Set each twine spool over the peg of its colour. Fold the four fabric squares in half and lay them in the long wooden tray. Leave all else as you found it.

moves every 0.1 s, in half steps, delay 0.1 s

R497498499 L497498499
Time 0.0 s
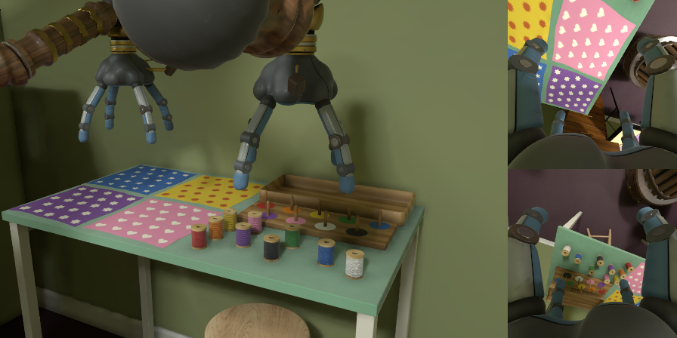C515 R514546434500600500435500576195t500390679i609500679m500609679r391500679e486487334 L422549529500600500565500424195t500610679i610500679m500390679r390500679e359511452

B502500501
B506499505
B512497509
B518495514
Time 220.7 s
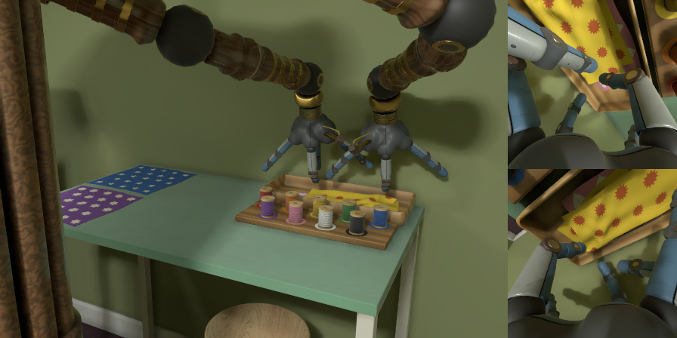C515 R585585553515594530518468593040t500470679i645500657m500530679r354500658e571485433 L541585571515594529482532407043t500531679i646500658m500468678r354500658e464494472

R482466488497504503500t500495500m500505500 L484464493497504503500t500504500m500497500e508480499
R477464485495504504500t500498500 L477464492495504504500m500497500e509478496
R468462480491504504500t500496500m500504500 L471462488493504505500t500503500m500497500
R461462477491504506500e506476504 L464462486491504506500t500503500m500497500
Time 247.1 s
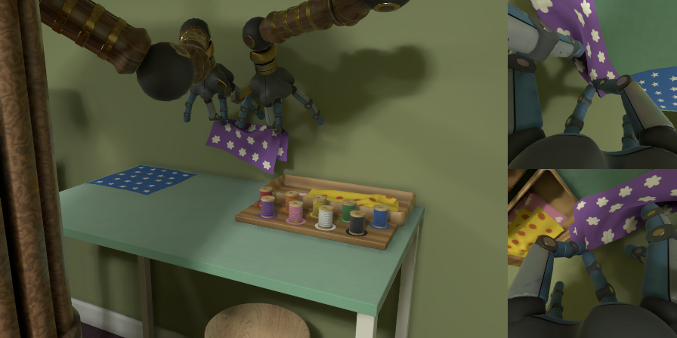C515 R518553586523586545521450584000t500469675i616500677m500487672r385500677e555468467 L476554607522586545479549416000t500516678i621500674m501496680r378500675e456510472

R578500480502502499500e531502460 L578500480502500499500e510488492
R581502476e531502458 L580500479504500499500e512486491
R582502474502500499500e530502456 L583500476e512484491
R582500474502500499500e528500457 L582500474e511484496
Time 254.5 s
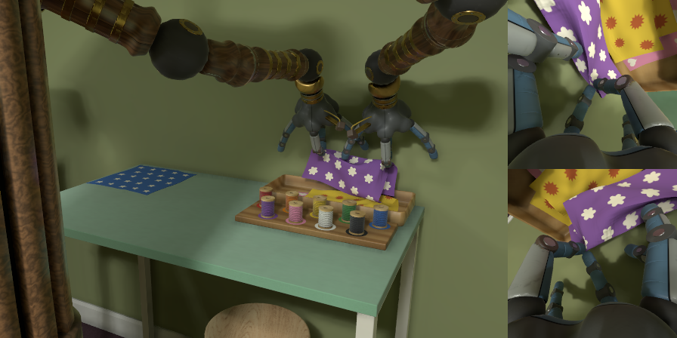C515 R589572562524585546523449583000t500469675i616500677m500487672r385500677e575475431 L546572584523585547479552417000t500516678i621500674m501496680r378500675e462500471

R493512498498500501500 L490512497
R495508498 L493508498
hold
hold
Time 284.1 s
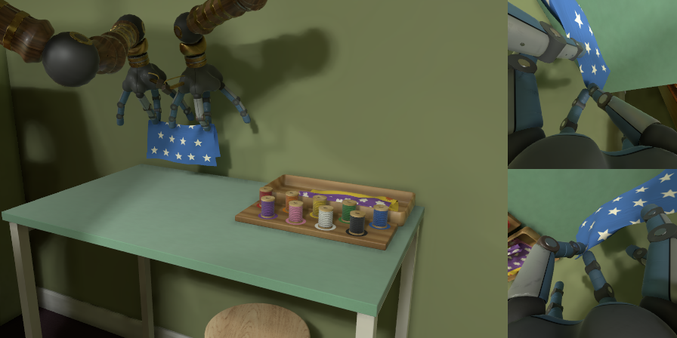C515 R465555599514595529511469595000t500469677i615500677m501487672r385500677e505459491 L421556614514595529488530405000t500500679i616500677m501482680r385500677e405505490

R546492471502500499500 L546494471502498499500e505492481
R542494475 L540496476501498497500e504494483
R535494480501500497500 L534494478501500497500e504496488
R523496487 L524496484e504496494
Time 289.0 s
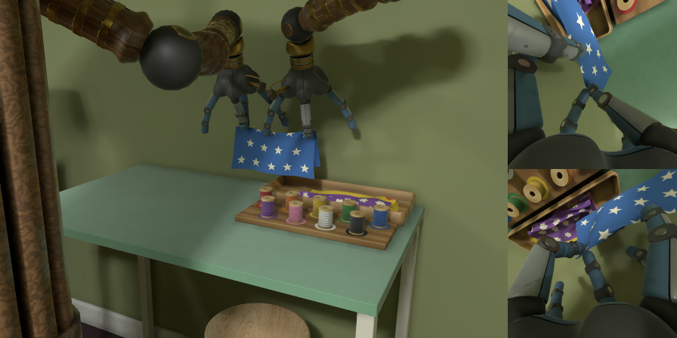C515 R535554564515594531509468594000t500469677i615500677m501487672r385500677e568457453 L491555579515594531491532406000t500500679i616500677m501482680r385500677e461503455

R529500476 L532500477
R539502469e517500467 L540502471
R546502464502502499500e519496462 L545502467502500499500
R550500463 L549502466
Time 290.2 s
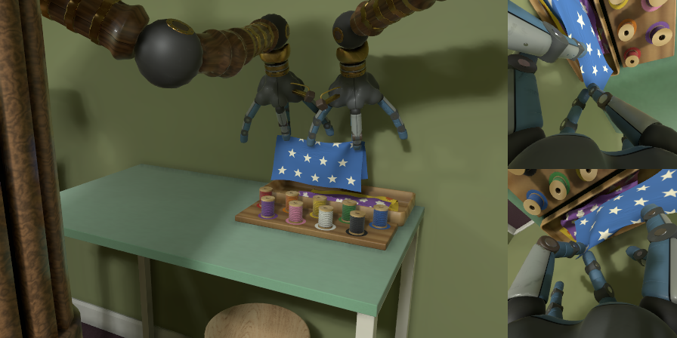C515 R563556544516593532511466593000t500469677i615500677m501487672r385500677e579456427 L520558560516593532490534406000t500500679i616500677m501482680r385500677e462501443

R528506472 L528508474
R528506472500502500500 L526508474
R524510473500502500500 L523512476
R521512477502502499500 L519514477502502499500e500498496
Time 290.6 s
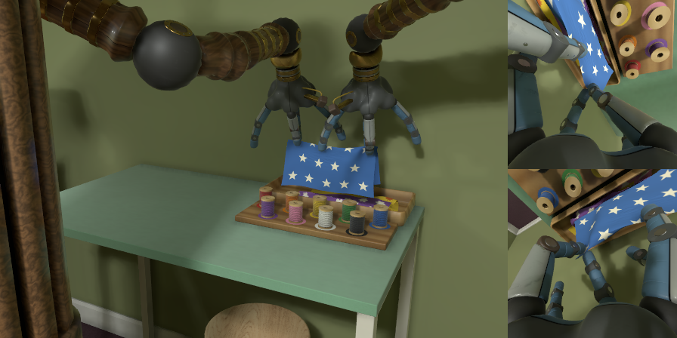C515 R571559538517593533512465593000t500469677i615500677m501487672r385500677e581457419 L527561553516593533491534407000t500500679i616500677m501482680r385500677e462502440

R518512480502502499500 L516512481
R511512485 L511512485
R507512491500502500500 L505514491
R504514499 L502516499
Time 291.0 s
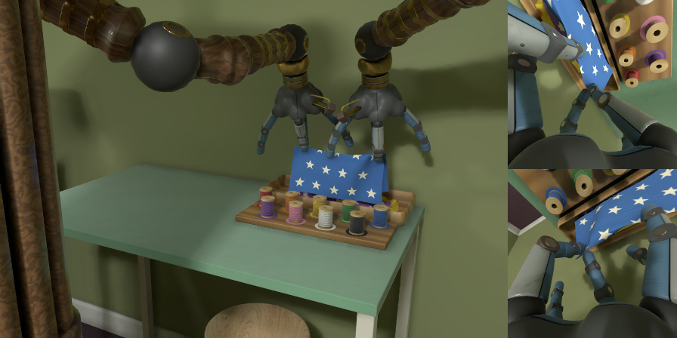C515 R574562534517593533513464592000t500469677i615500677m501487672r385500677e582459416 L530564550517593533490535407000t500500679i616500677m501482680r385500677e461502439

R501516504500502500500 L501518504
R501520508 L501522508500498500500
R504522509e495516515 L502522510
R506522510e495514515 L504522511
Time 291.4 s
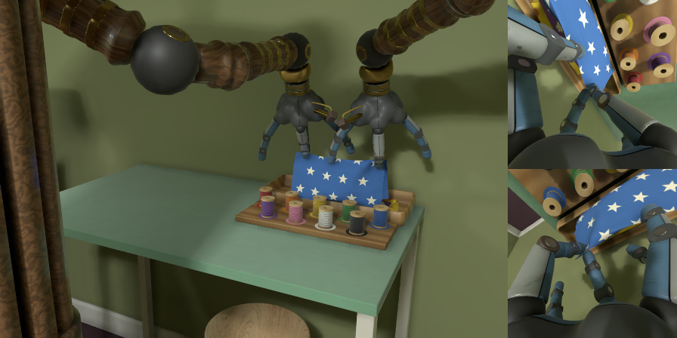C515 R575567536517593533514464592000t500469677i615500677m501487672r385500677e581462417 L532569552516593533491535407000t500500679i616500677m501482680r385500677e461504442

R505520513e494518517 L503522514503500501500
R504520516503502501500e494520517 L503522514
R505520517 L506518515
R509518518 L507518517500498500500
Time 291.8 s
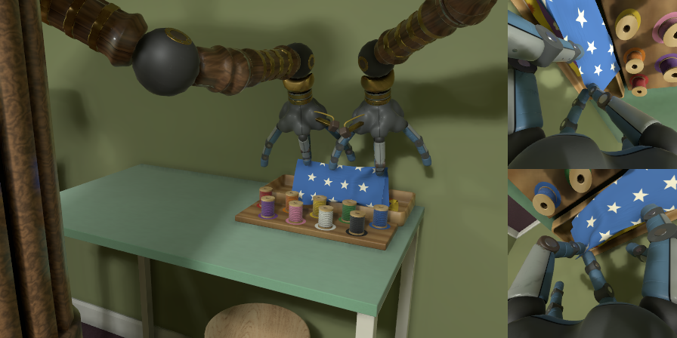C515 R577572539517593534515464592000t500469677i615500677m501487672r385500677e580465420 L533574555515593534490536407000t500500679i616500677m501482680r385500677e460504445

R510518520 L507518519
R508518520500502500500 L508518520
R506518521 L508518520502498499500
R509518522 L508520520
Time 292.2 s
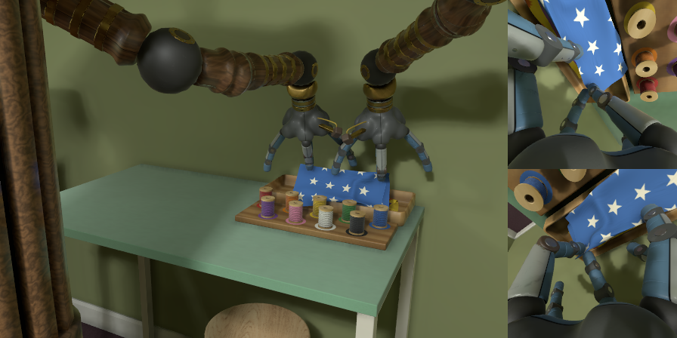C515 R580576544517593533516464592000t500469677i615500677m501487672r385500677e578469424 L535578560514593534492536407000t500500679i616500677m501482680r385500677e461504452

R509520522502502499500 L510520520500498500500
R511520522 L508518520498498501500
R511520522500502500500 L509518522496500501500
R509518522500504500500e485518532 L509518522496500501500
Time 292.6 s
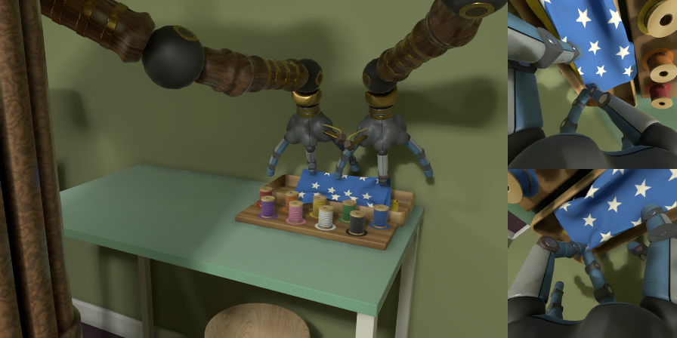C515 R582581549517593533517464592000t500469677i615500677m501487672r385500677e576473429 L538583564513593534493535407000t500500679i616500677m501482680r385500677e461503460

R509520522e485516532 L509518522498498501500
R509520522502502499500e484518530 L508516520498498501500
R511518522 L508516520496498501500
R509516522501502502500 L510516520496498501500
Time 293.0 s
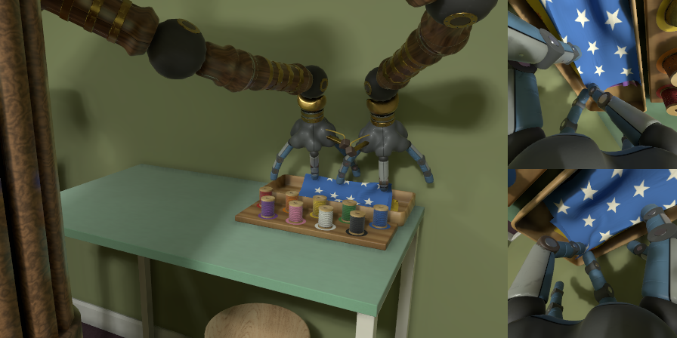C515 R585587554517593533519464591000t500469677i615500677m501487672r385500677e573476435 L541588570510594532493533406000t500500679i616500677m501482680r385500677e460500473

R507516519501504502500 L507516519494500502500
R506512515 L504508516496500501500
R504508511 L497504510
R501502504
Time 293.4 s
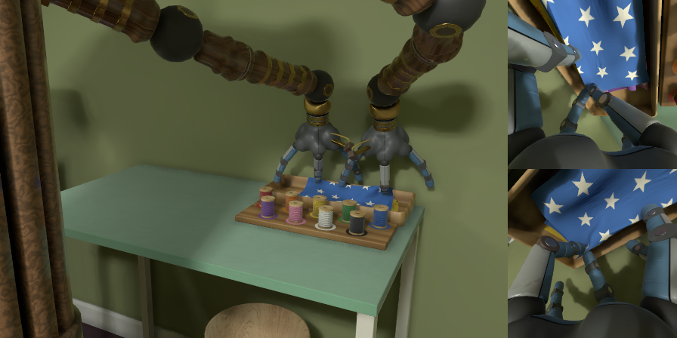C515 R587590559516593533521464591000t500469677i615500677m501487672r385500677e570480440 L543592574508595530494530405000t500500679i616500677m501482680r385500677e457493492

R497498499
hold
hold
hold
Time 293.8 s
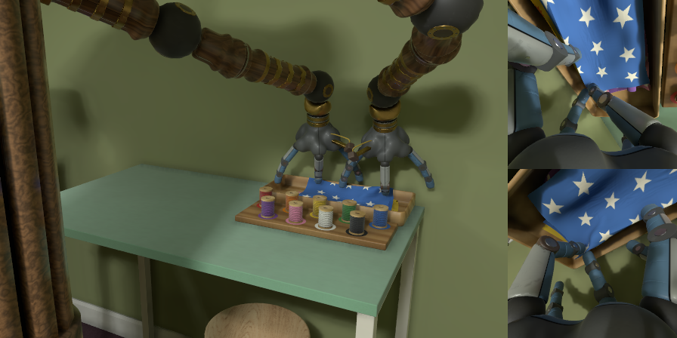C515 R588591559517593533521463591000t500469677i615500677m501487672r385500677e570481440 L544592574508595530493530405000t500500679i616500677m501482680r385500677e456491496

hold
L488494496500500500500t500488493i501500500m499521488r499500500
R497496499502500499500 Lt500495497i510500495m499517492r489500495e484480547
L487494494498500501500t500507500i517500491m499509496r483500491e482476552
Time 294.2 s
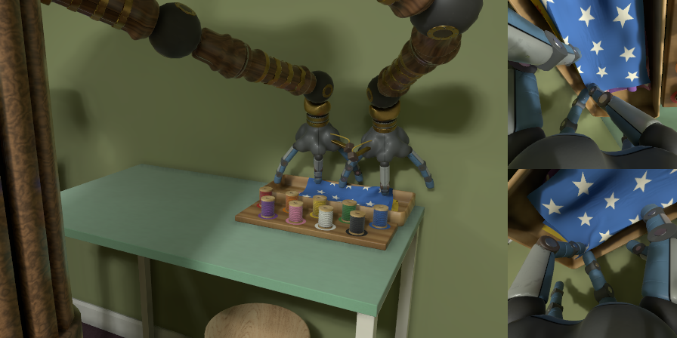C515 R587591559517593534521463591000t500469677i615500677m501487672r385500677e570481440 L543592575508595530493530405000t500500679i616500677m501482680r384500677e456491497

R497496499504502499500 L487494494t500510500i525500484m499507498r475500484e479472560
Rm499496497 L485494500500500500500t500516500m499500499r478500484e487486533
R497498499504500499500t500506498i501500500m499497498r499500500 L487494494t500509499i514500489m499503500
Rt500508499i508500496m499506503r492500496 L489492494500502500500t500509499i507500494m500496500
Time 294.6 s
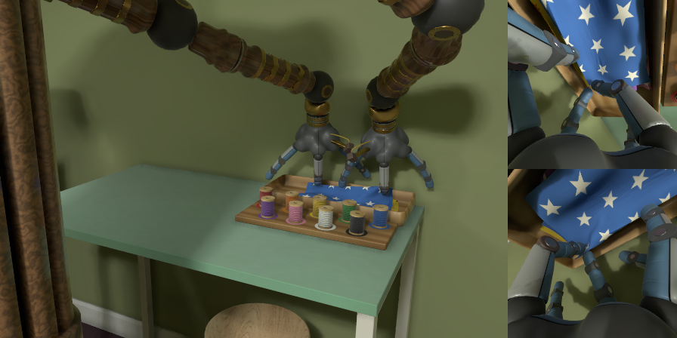C515 R588591560518592536521461589000t500469677i615500677m501487672r385500677e570481439 L543592575507595529493530405009t500515679i642500661m500486679r357500660e453487505

R499494496502502499500t500509501i517500491m499519508r480500489 Lt500501499m500498500e503506490
R497492497t500509502i523500487m499532507r480500488 L489490494500502500500t500505500m500492500e511518468
R496490495t500509501i522500485m500531504r484500489 L489488494t500501500i501500499m500496500e517522450
R495486493t500501501i516500488m500526503r485500489 L486488491502504499500t500506500m500492500e519524450
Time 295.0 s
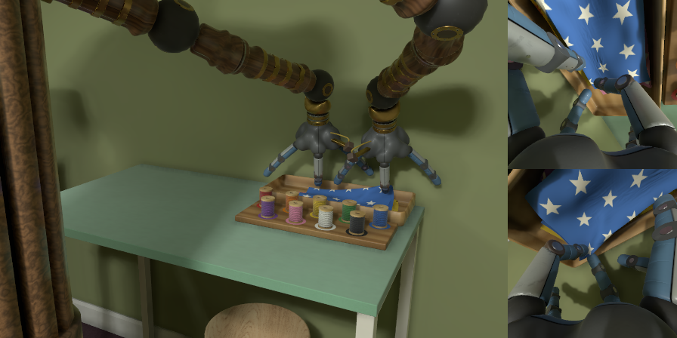C515 R588590559518591536522460589008t500477679i634500667m500505678r367500667e571481438 L543591575507596529492529405016t500518679i645500658m500483679r354500658e454489502

R494482490500502500500t500504500m500509501 L488486492t500502500m500497500e509514462
R491480488t500497500m500506501 L489482494502504499500t500506500m500493500e506506478
R489480489t500498500 L490482496502506499500t500503500m500497500
R490478487498502501500t500493500m500507500r499500499 L489478494504510499500t500506500m500494500
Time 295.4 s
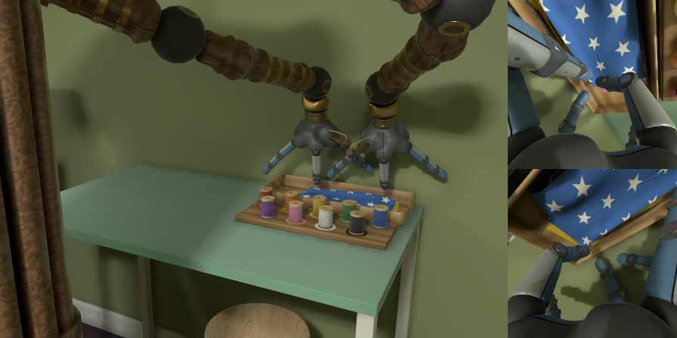C515 R587587557519591536523460589023t500479679i646500657m500522679r355500659e572479436 L542589574509595529489530405026t500523679i646500657m500477678r354500658e458493489

R487478484t500498500m500502500 L486474491504512499500t500503500m500497500
R481476480497500503500t500494500m500506500e507482495 L482466488504512499500t500505500m500495500
R478474477493500505500t500498500m500502500 L478462483504514499500
R477472475493500503500t500494500m500506500 L476464482502512499500t500504500m500495500
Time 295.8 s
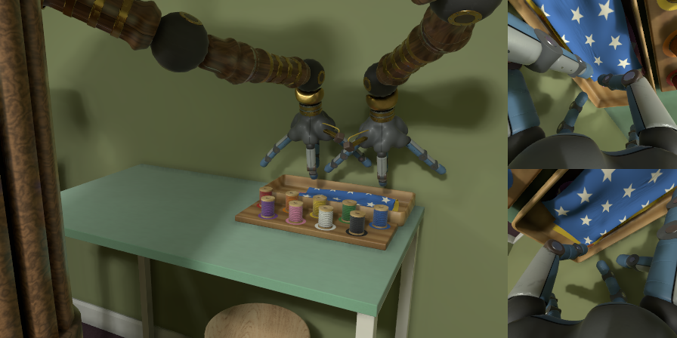C515 R584582553517592534524462589034t500473679i646500657m500527679r355500659e574475433 L540583572513594530480532408036t500528678i646500657m500472678r354500658e461497476

R473472474493500503500t500498500m500502500 L472464483500508500500t500503500
R463466478491500506500t500494500m500506500 L463460482499504503500t500504500m500495500
R453460478490500506500t500498500m500502500 L453458480495500504500e508492467
R444456477489500504500t500494500m500506500 L444456479491500506500t500505501m500495501
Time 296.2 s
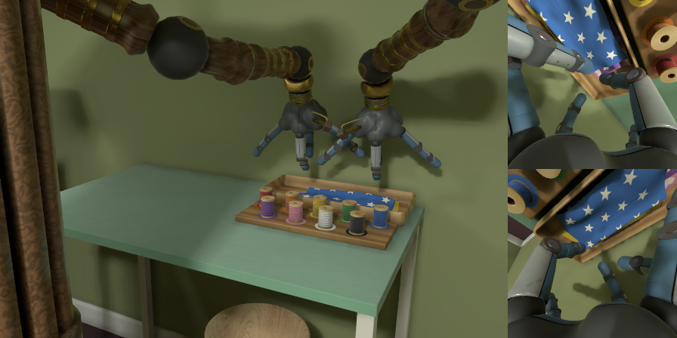C515 R577575548514595529526468591043t500468679i646500657m500531679r355500659e576470431 L533575568515594529475532409045t500533678i646500657m500467678r354500658e462499463

R440458479489500504500t500498500m500502500e501470513 L440458479490500506500
R448466484491500506500t500494500m500506500 L448466482490498506500t500505500m500495500
R464476491494500502500 L463478489491498506500m500497500
R481488495496500501500t500497500 L481490495
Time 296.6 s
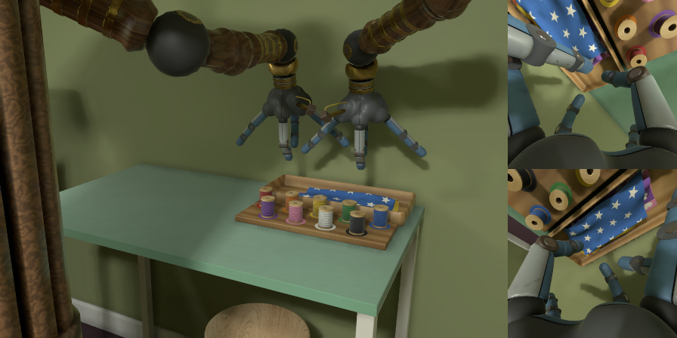C515 R565567543512597523527475593055t500462679i646500657m500537679r355500659e577463431 L521567564512597522474525407056t500538679i646500657m500462679r354500658e464497455

L493496498
hold
R496496500
hold
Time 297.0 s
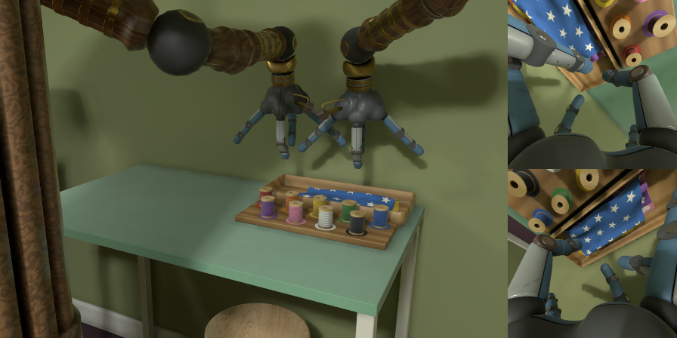C515 R565567543511597522527476593057t500461679i646500657m500538679r355500659e577463432 L521567564511597522474524406057t500539679i646500657m500462679r354500658e464497455

hold
R493494492t500497500m500503500 L487494494t500502500m500497500
R489488483t500498500 L477488490t500503500m500496500
R484478470498500501500t500495500m500505500 L461480483t500505500m500495500
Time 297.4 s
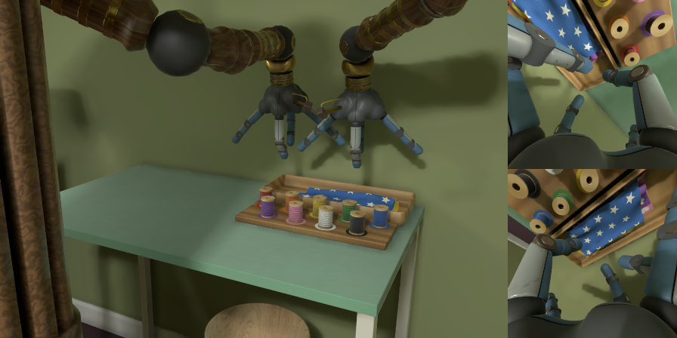C515 R564566542511597522526476593060t500460679i646500657m500539679r355500659e577462431 L519566563511597521474524406059t500540679i646500657m500461679r354500658e464497455

R479472459498502501500t500498500m500502500e509482475 L446474478498500501500t500502500m500497500
R474468450499502503500t500494500m500506500e511480468 L433468473t500505500m500495500
R470466445t500498500m500502500e511478463 L424466472499502503500t500503500m500497500
R466466440496500501500t500494500m500507500 L419468470497502503500t500506500m500494500
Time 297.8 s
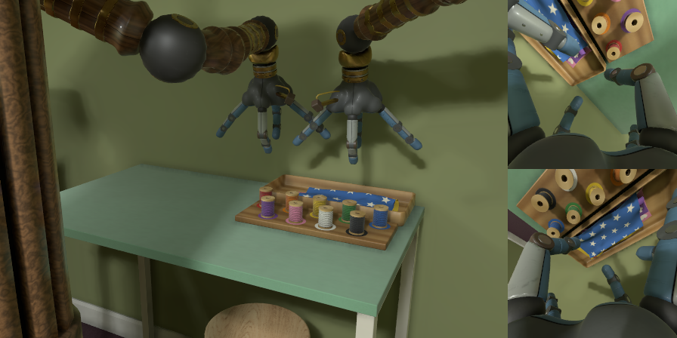C515 R559559531510597521528477593071t500454679i646500657m500545679r355500659e580457422 L505559557511597521473523407071t500546679i646500657m500455679r354500658e463500444

R467466440496500501500t500498500m500502500 L418468468t500502500m500497500e496502469
R468472442t500494500m500507500 L421472469497500503500t500506500m500494500e497500471
R470476445496500501500t500498500m500502500 L424478472t500502500m500497500
R470482447t500494500m500507500 L427484473497500503500t500506500m500494500
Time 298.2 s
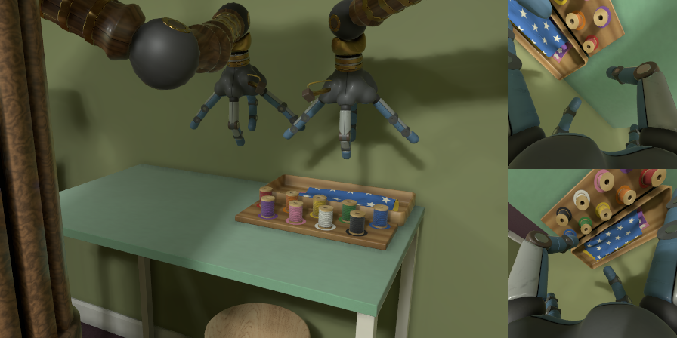C515 R553554520510598520528478594079t500450679i646500657m500549679r355500659e582453415 L490554551510598519472522406080t500550679i646500657m500451679r354500658e462501437

R470486447496500501500t500498500m500502500e505488468 L427486473t500502500m500497500
R470488445t500494500m500507500e505486468 L424488472497498503500t500506500m500494500
R469488443496500501500t500498500m500502500e504488466 L422488471t500502500m500497500
R467488440497500503500t500494500m500507500e503492464 L418488468496500501500t500506500m500494500
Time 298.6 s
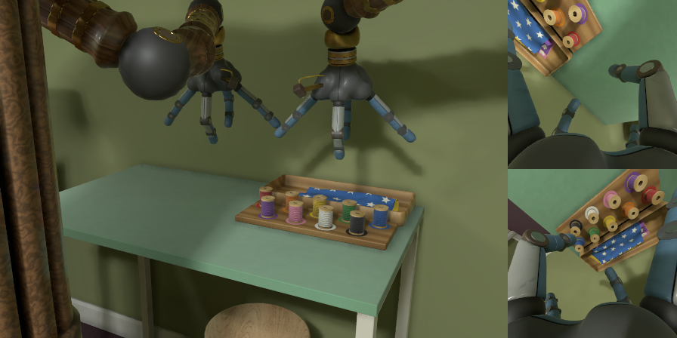C515 R547551508509598518528480594089t500445679i646500657m500554679r355500659e583450407 L474551545509598518472520406090t500555679i646500657m500445679r354500658e459505431

R467486438497500503500t500498500m500502500e502490462 L415488469494500502500t500502500m500498500e494502496
R467490438496500501500t500494500m500506500e500492463 L414492467t500506500m500494500e496506489
R467490440496500501500t500498500m500502500e499492466 L415490469497500503500t500502500m500498500e508482482
R467488440496500501500t500494500m500507500e499490464 L417490469497500503500t500506500m500494500e513470484
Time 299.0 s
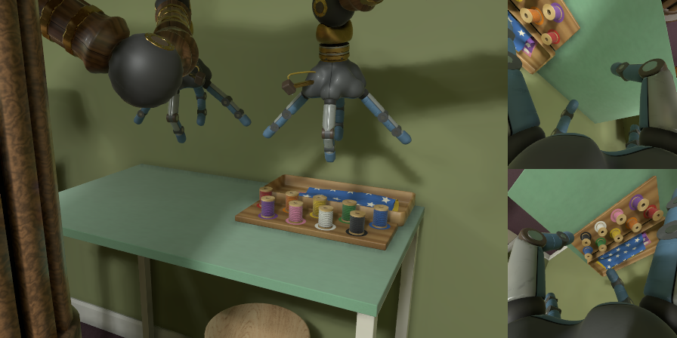C515 R540549494508598516528482594099t500441679i646500657m500559679r355500659e584447398 L456549538509598516472518406099t500560679i646500657m500441679r354500658e456507427

R467490440496500501500t500498500m500502500e499492466 L419490470t500502500m500497500e520458486
R469492443496500501500t500493500m500507500e498494468 L422492471497498503500t500506500m500493500e516466491
R471492449t500498500m500502500e499494470 L427492473495498504500t500502500m500497500e508484499
R473492455496500501500t500493500m500507500 L435494476t500506500m500493500e514472503
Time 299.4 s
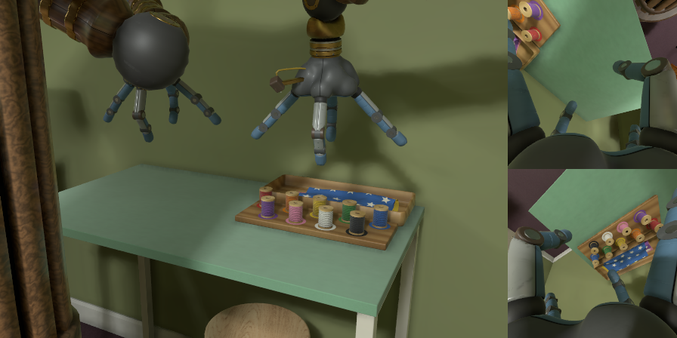C515 R534547481507599515529484594109t500435679i646500657m500564679r355500659e583445390 L439547531508599515472516406109t500564679i646500657m500436679r354500658e459500423

R477494458t500498500m500502500 L440496479t500502500m500498500e517466500
R480494465t500494500m500507500 L450496481t500507500m500494500e507484506
R483494472498500501500t500498500m500502500 L460494486497500503500t500502500m500498500
R487496479t500494500m500507500 L470496490t500507500m500493500
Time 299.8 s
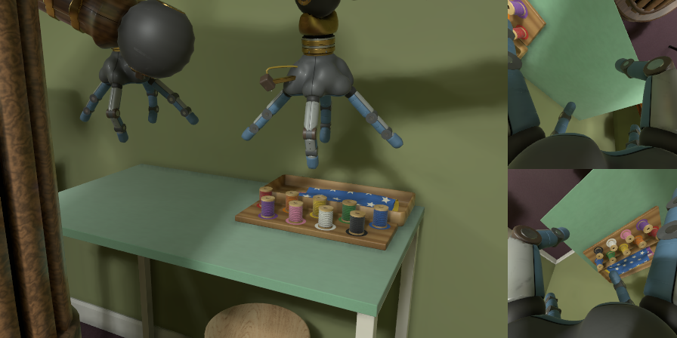C515 R529546473507599513529485595119t500431679i646500657m500569679r355500659e583444384 L427546527507599514472515405119t500570679i646500657m500431679r354500658e462495423

R491498488 L483498494
R495498493 L490500496t500504500
hold
Rt500499500
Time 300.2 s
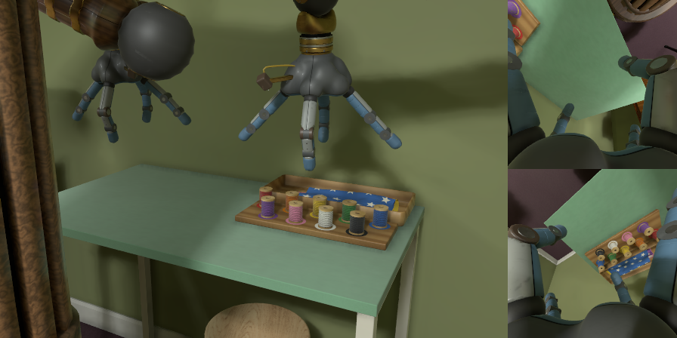C515 R528545471506599513529486595128t500426679i646500657m500574679r355500659e583444383 L424545526506599513471514405129t500575679i646500657m500426679r354500658e461496424

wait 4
L499500498
hold
hold
hold
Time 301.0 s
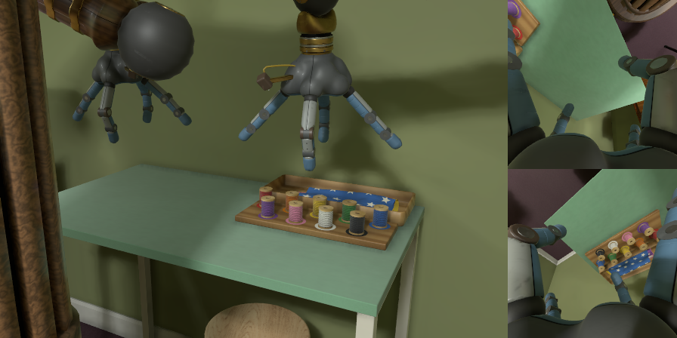C515 R528545470506599513529486595129t500425679i646500657m500574679r355500659e583444383 L424546525506599512471514405130t500575679i646500657m500425679r354500658e461496424

hold
hold
hold
hold
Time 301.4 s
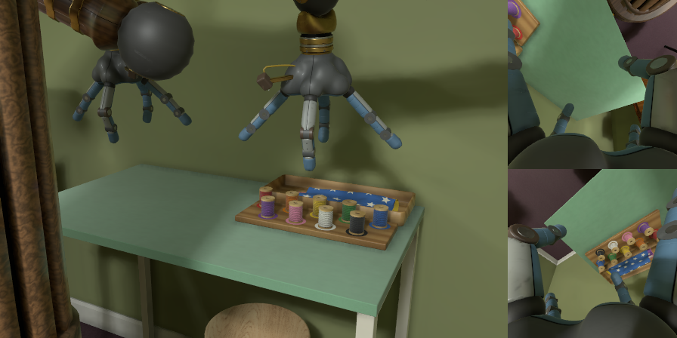C515 R528545470506599513529486595129t500425679i646500657m500574679r355500659e583444383 L424546525506599512471514405130t500575679i646500657m500425679r354500658e461496424

hold
hold
hold
hold
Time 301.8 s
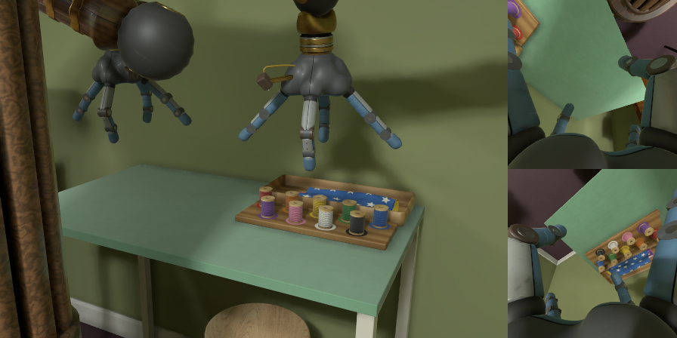C515 R528545470506599513529486595129t500425679i646500657m500574679r355500659e583444383 L424546525506599512471514405130t500575679i646500657m500425679r354500658e461496424

done
